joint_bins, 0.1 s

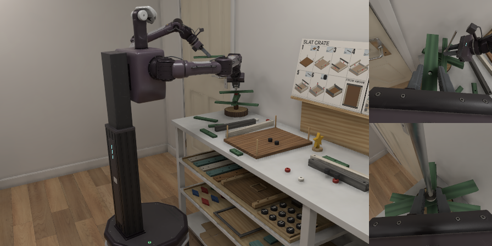R joints 88 21 -88 62 -45 1 -94, 732 3 198, 50 50 -71, 71 -70 0, 21. L joints 117 51 -90 96 -66 5 -68, 627 164 400, 61 -35 -71, -50 -87 0, 29. Torso joints 728. Base. Camera -772 -1691 668, 51 80 -30, 83 -55 -4

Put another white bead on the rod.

127 128 127 128 130 128 127 0 128 128 128 128 128 128 128 0 128 128 128 128
